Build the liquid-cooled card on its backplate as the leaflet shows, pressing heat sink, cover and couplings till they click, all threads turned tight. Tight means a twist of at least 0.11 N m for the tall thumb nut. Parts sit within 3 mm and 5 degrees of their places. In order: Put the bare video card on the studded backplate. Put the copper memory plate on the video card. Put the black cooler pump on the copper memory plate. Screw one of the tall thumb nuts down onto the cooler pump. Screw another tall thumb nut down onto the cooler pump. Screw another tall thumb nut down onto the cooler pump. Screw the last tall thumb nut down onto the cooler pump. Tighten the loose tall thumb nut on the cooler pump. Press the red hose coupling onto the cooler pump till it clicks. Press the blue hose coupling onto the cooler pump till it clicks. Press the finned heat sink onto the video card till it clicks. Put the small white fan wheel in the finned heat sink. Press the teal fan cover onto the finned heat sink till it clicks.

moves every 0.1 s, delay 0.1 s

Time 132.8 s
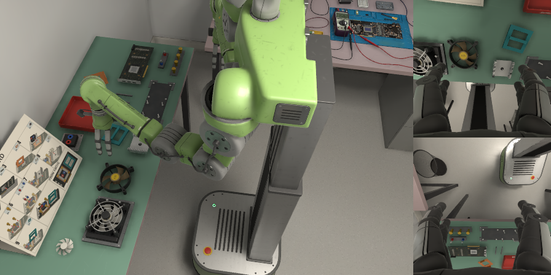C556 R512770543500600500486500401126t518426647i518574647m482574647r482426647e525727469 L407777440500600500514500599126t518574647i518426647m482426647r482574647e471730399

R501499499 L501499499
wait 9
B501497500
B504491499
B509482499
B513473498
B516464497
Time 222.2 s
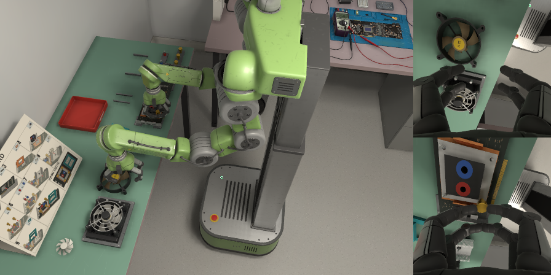C556 R442816497500600493600500496014t519485631i518515631m482505630r482493630e516771511 L422798409500600500600500506061t518538641i518462640m482461640r482539640e494761415

R494500504500553500500
R495501505500552500500t500508496i500487493m500490494r500510494
R496501507500552500500t500509495i500486492m500489493r500511493
R497500508500552500500
R498500508500552500500t500510495i500484491m500488492r500513492
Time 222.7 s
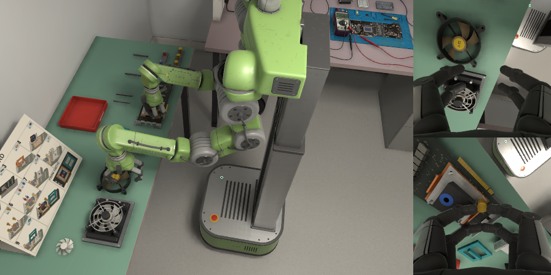C556 R438816499494600496552500414014t519485631i518515631m482505630r482493630e515774511 L422798409500600500600500506061t518538641i518462640m482461640r482539640e494761415

R500501508500552500500
R502500509501553500500t500511494i500483490m500486491r500514491
R504500508501553500500
R504501508500552500500t500512493i500481489m500485490r500515490
R505501507500552500500i500481488m500484489r500516489
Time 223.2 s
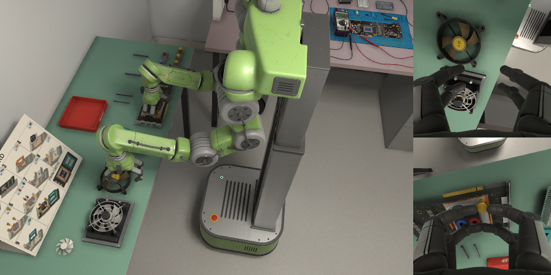C556 R438816504494600503457500410014t519486631i518515631m482505630r482493630e515775511 L422798409500600500600500506061t518538641i518462640m482461640r482539640e494761415

R507501506500553500500t500513492i500480487m500483488r500517488
R508501504500550500500
R507500502500539500500t500514492i500478486m500482487r500518487
R505500500500525500500
R503500500501513500500t500515491i500477485m500481486r500520486
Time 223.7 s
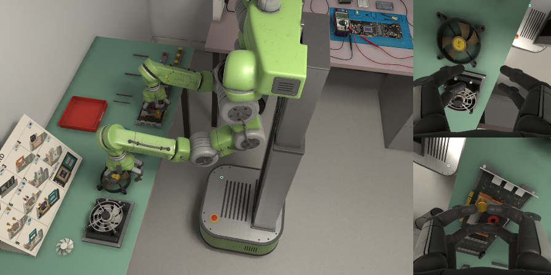C556 R441816506499600506403500478014t519486631i518515631m482505630r482493630e515776511 L422798409500600500600500506061t518538641i518462640m482461640r482539640e494761415

Rt500515490i500476484m500480485r500520485
R501501500500502500500
hold
hold
R502501500500507500500t500516490i500475483m500479484r500521484
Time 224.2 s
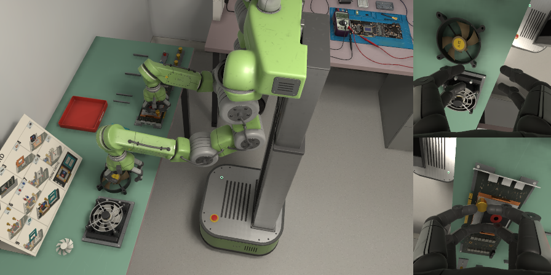C556 R441816506500600507401500490014t519485631i518515630m482505630r482494630e515776511 L422798409500600500600500506061t518538641i518462640m482461640r482539640e494761415

R503501500500514500500t500517489i500475482m500478483r500522483
R504501500500517500500
R504501499500516500500
R503501500500510500500
R501501500500504500500
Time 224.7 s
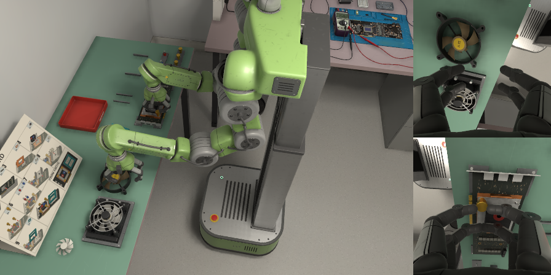C556 R442816506501600507401500512014t519486631i518515630m482505630r482493630e515777511 L422798409500600500600500506061t518538641i518462640m482461640r482539640e494761415

R501500500501502500500
hold
hold
R501500500500500500500
hold
hold
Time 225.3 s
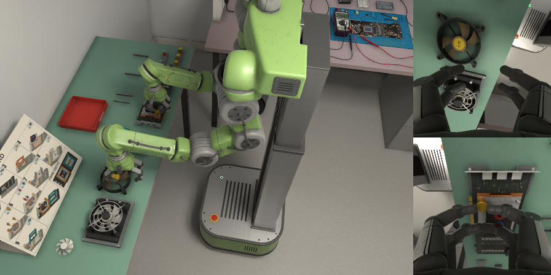C556 R443816506501600507401500515014t519486631i518515630m482505630r482493630e515777511 L422798409500600500600500506061t518538641i518462640m482461640r482539640e494761415

hold
R501499500500500500500
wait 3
Rt499516490i500475483m500480484r500520484
R501500500t499508495i500487493m500490493r500510493
Rt501500500i500499500m500501500r500499500
R501501500500501500500t500499500i500501500m500502500r500498500
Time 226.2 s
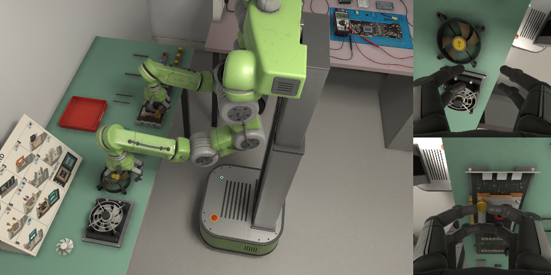C556 R443816506502600507401501515014t519486631i518515631m482505630r482493630e515777511 L422798409500600500600500506061t518538641i518462640m482461640r482539640e494761415

Rt500498500i500502500m500504500r500496500
Rt500497500i500503500m500504500
Rt500496500i500504500m500504500r500496500
Rt500495500i500507500m500511501r500490501
Rt500498500i500504500
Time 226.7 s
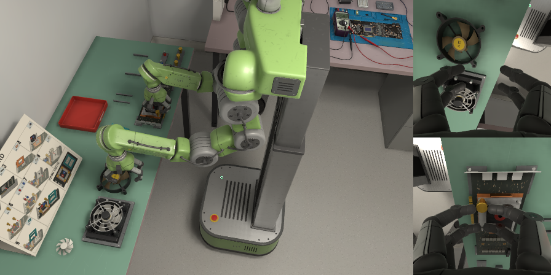C556 R443816506502600507401501516020t519482631i518518631m482510630r482490630e515777511 L422798409500600500600500506061t518538641i518462640m482461640r482539640e494761415

Ri500501500
Ri500498500
R501499501m500501500
Ri500498500
hold
hold
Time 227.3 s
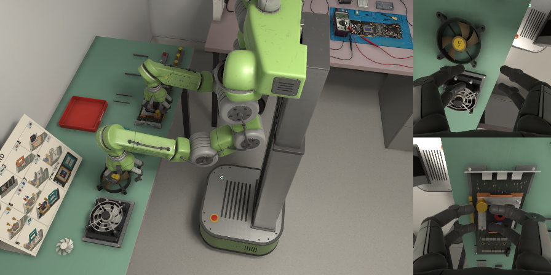C556 R443816506502600507401501516023t519480631i518519630m482519631r482480631e515777511 L422798409500600500600500506061t518538641i518462640m482461640r482539640e494761415

R501485502500498500500t500499500i500501500m500501500r500499500
R502473507500495500500
R504477521500484500500
R507487535500473500500m500501500
R508494542500467499500
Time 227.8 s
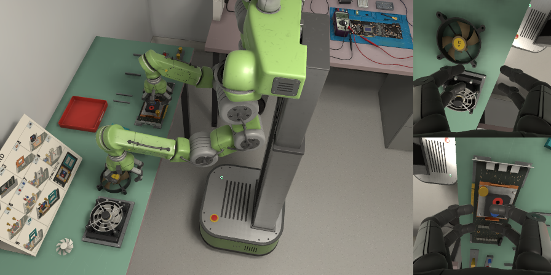C556 R443808513500600507400500498025t519479631i518520631m482520631r482480631e515773512 L422798409500600500600500506061t518538641i518462640m482461640r482539640e494761415

R507498545500465500500
R507500545500465500500
R507500544501465500500
R507499544501465500500
R508499544500465500500
